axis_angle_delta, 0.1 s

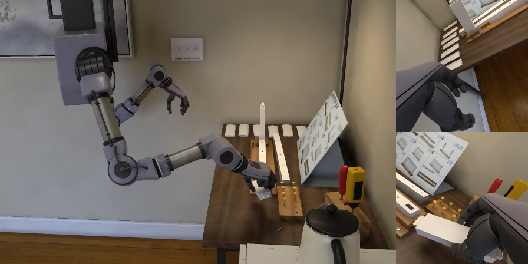R 559 -409 103, 19 20 -96, 98 -7 18, 34, tips 14 23 124, 23 71 125, 5 72 125, -12 42 56, -28 40 51. L 369 288 158, -13 5 -99, -99 -1 13, 42, tips 15 -18 124, 23 -76 126, 5 -75 125, -13 -76 122, -34 -76 109. Base. Camera 129 -1692 853, 16 91 -37, 98 -18 -3

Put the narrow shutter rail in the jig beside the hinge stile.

right position: 0.9 2.3 1.8; rotation: -0.67 -0.39 0.63 14.2; gripper: 1.9; thumb: 0.4 3.4 -1.2; index: -0.2 -1.9 -0.5; middle: 0.0 -1.8 -0.7; ring: 0.0 0.0 0.0; little: 0.0 -0.1 0.1
left position: 0.0 0.0 0.0; gripper: 4.3; thumb: 0.0 0.1 0.0; index: 0.0 0.0 0.0; ring: 0.0 0.0 0.0; little: 0.0 0.0 0.0
base: 0.0 0.0 0.0
